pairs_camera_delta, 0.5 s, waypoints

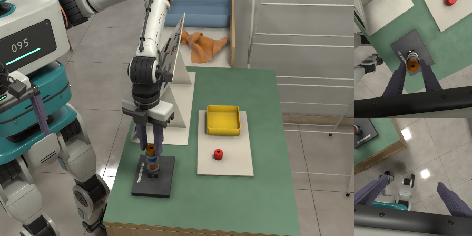R -363 63 871, 2 75 66, -66 51 -55, 128. L -72 83 1061, 2 75 66, 88 30 -37, 37. Base. Camera 892, -2 -75 -66

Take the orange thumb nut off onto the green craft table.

L: position x=+0 y=+0 z=+0 rotation rx=+0.9 ry=+30.8 rz=+27.1 | base forward=+0 left=+0 turn_left=+0.0
